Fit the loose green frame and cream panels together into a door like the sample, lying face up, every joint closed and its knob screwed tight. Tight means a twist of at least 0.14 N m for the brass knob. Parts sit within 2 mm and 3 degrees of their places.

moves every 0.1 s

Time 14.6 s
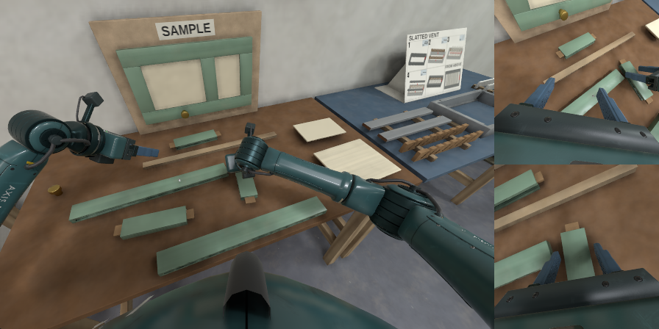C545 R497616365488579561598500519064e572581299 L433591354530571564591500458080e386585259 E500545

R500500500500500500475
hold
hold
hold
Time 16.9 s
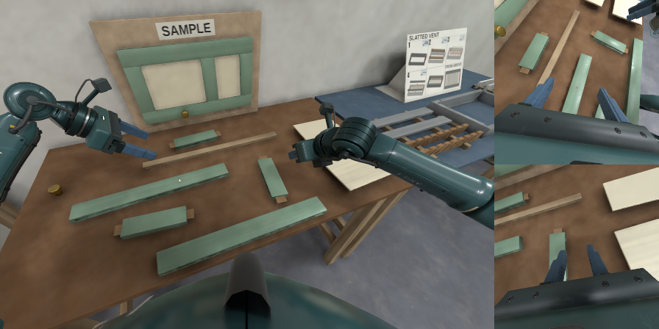C545 R538597359477573564595501532039e612571282 L441585349560573533548500413083e386579268 E500545

L505498494500511500500
L504498495500510500500
hold
hold
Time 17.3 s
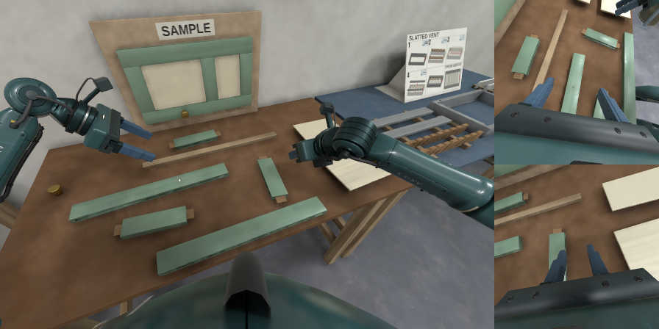C545 R538597359478573564595501532039e612571282 L442584347563573526538500408083e387579270 E500545

hold
hold
L497515498
L494529497
L492534496
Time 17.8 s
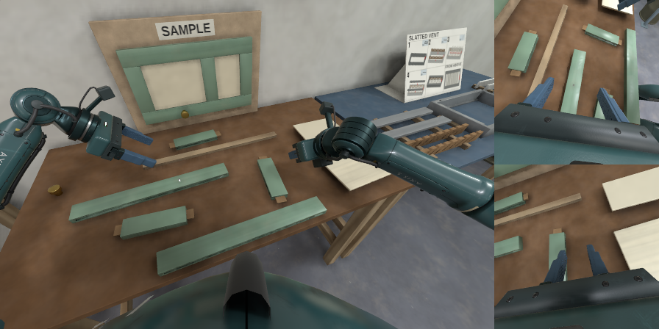C545 R538597359478573564595501532039e612571282 L441590347563573526538500408083e386580267 E500545

L492534496
L492534496
L492534496
L492533496500501501500
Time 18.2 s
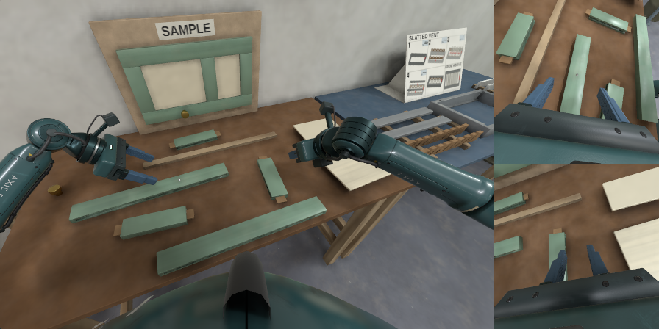C545 R538597359478573564595501532039e612571282 L438605345564573526538500407083e386584260 E500545

L492531496
L495520497500500500500
hold
hold
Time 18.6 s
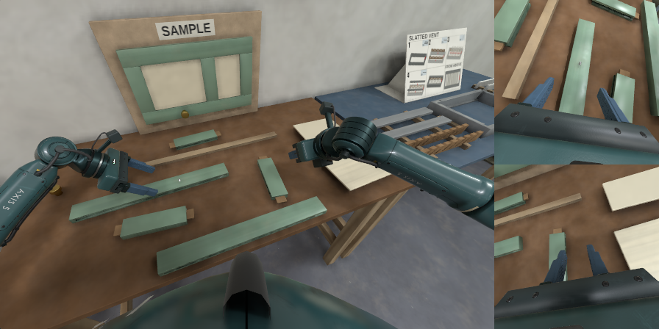C545 R538597359478573564595501532039e612571282 L436613344564573526537500407083e386586257 E500545

hold
hold
L501507500500500500488
L501514500500500500481e505507498
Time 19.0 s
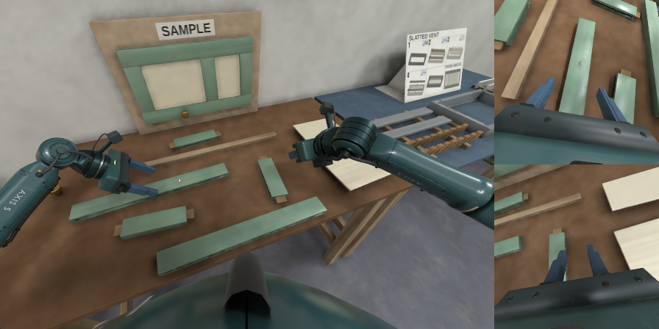C545 R538597359478573564595501532039e612571282 L436615344563573526537500407074e386586257 E500545

L501515500
L500511500
L500507499
hold
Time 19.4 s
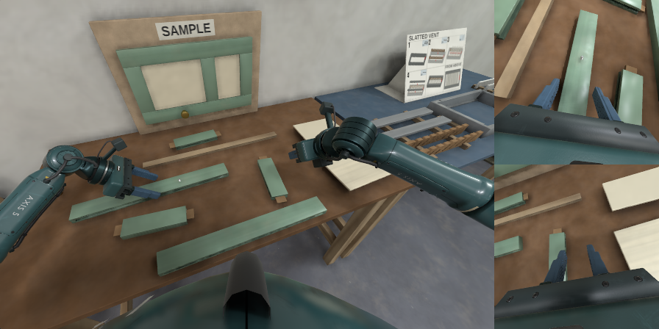C545 R538597359478573564595501532039e612571282 L436619343564573526537500407064e388588256 E500545

hold
L500499500500499501475
hold
L500500500500500500500
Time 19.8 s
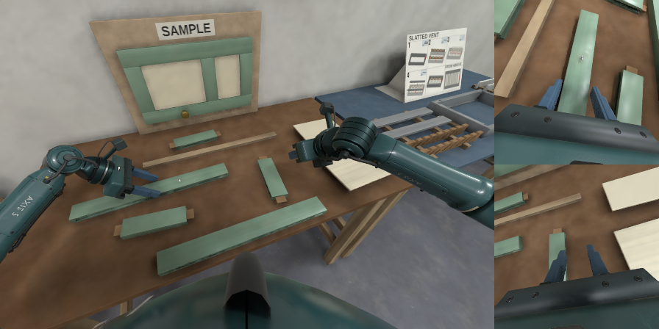C545 R538597359478573564595501532039e612571282 L436619343563573526538501408050e387588256 E500545

hold
hold
hold
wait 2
R516497498501498500510 L500485501
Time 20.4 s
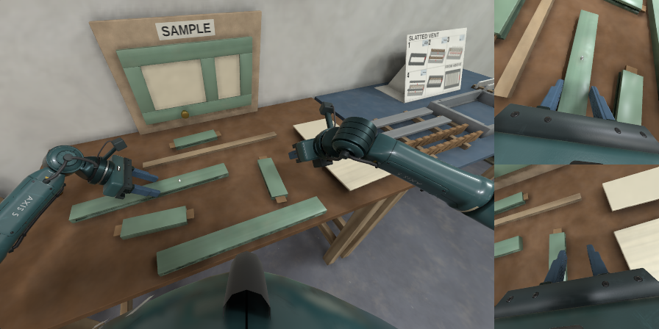C545 R538597358477573564595501532040e612571282 L436619343563573526538500407049e387588256 E500545

R531494496502497501521 L502471502
R540493494502496501500 L508467506
R539494494502496501517 L516475512
R538493495502496501500 L526486521500501499500
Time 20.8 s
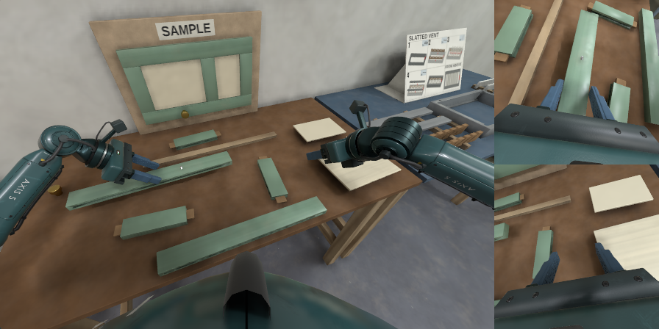C545 R555594356473571565593501538070e623565270 L441607347563573526538500407049e387586261 E500545

R538494495502497501511 L534494528
R538494495502497501500 L539499532
R536494495502497501500 L540499533
R522495496 L540499532500501500500e534501534
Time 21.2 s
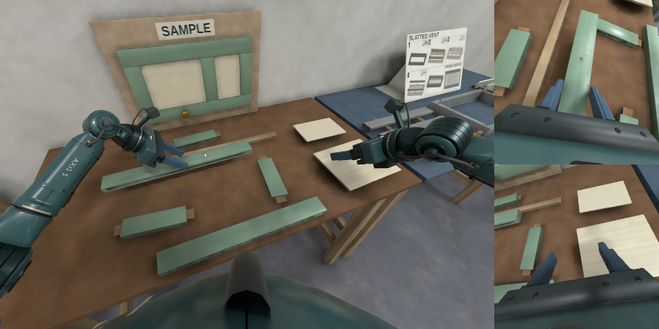C545 R570592354469569566591501542080e631557258 L457607361563573525537500407049e399587276 E500545

R508498498 L539499532
L539501532
L536502530501500500500
L528508523
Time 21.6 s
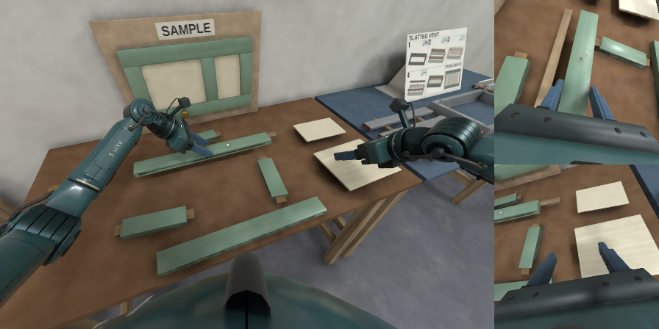C545 R570591354469569566591501542080e631556256 L473607374564573524535500406049e413584290 E500545

L519516516
L509523508
L502524503
L498520502
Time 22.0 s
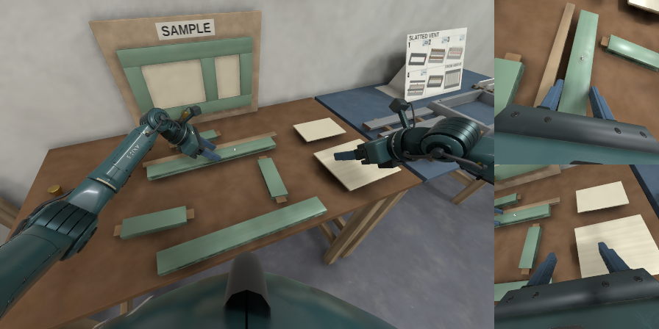C545 R570591354469569566591501542080e631556256 L477617377564573525536500407049e420585292 E500545

L497513504
L496506507
L495501511
L494501514
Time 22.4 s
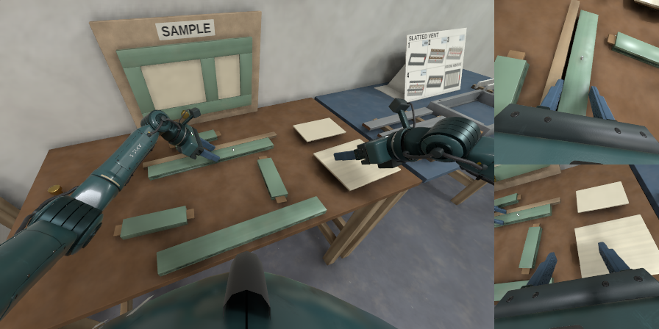C545 R570591354469569566591501542080e631556256 L475619381564573524535500406049e422584294 E500545

L495501513
L496501508
hold
hold
hold
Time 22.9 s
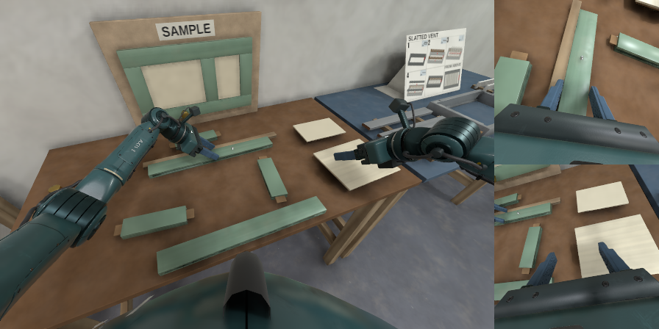C545 R570591354469569566591501542080e631556257 L475619382564573522534499406049e424581297 E500545

hold
R499502502
R499502503
hold
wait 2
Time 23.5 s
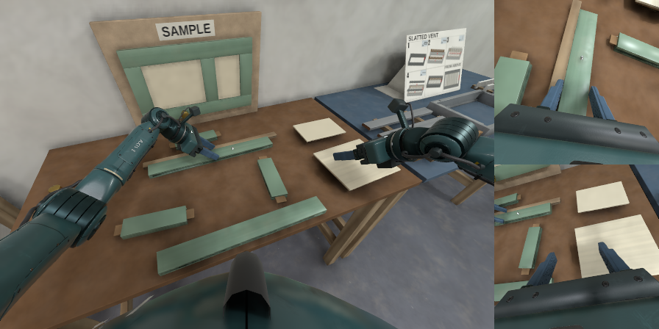C545 R570592354469569566591501542080e631557257 L475619382564573522534498406049e424581297 E500545

L497502507502499501521
hold
L498501504
R500500500500499500500
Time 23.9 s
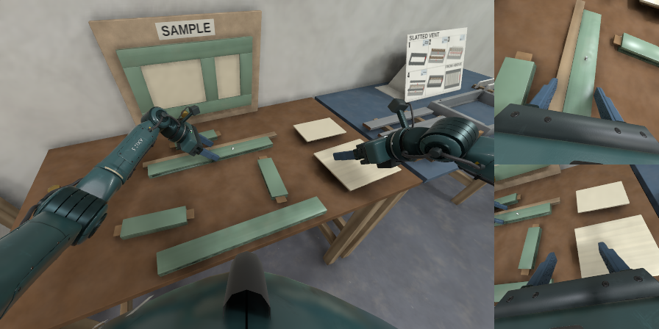C545 R570592354469569566591501542080e631556257 L474619384564573524535500406070e424581297 E500545

L500490500
L500472500
L500467500
L500482500
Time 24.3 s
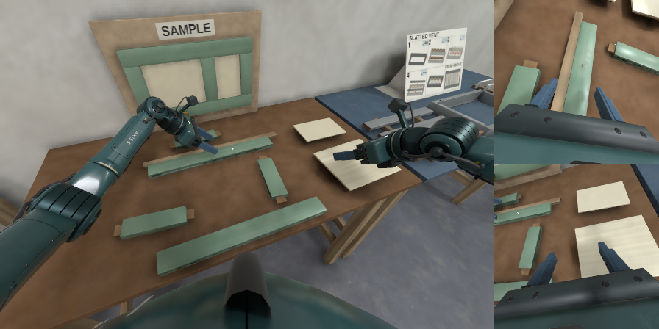C545 R570592354468569565590501543080e631556257 L474610384563573525535501406070e422579298 E500545

hold
L500501500
hold
B498502500
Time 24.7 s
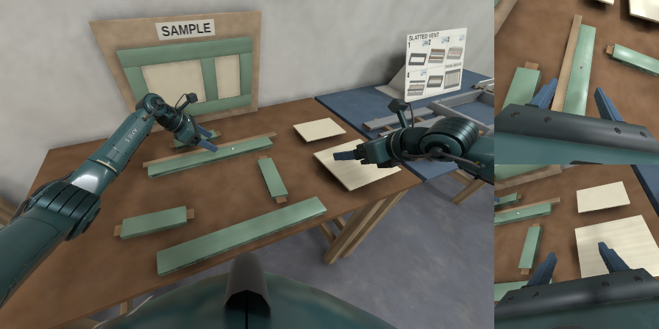C545 R570592354468569565590501543080e631556257 L474609384563573524535500406070e422578298 E500545

B494507500
B488514501
B482521501
B477527501
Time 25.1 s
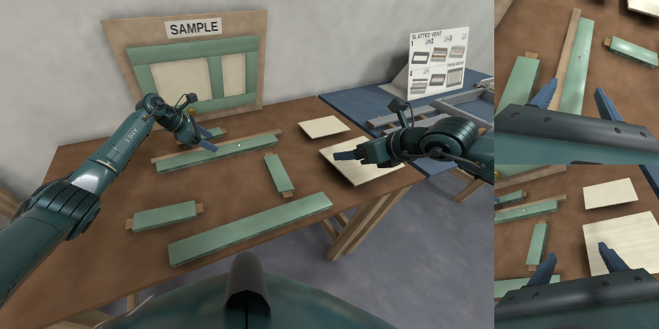C545 R570592354468569565590501543080e633556258 L474610384563573524535500406070e423578299 E500545

B473531501
B471533501
B470534501
B472532501
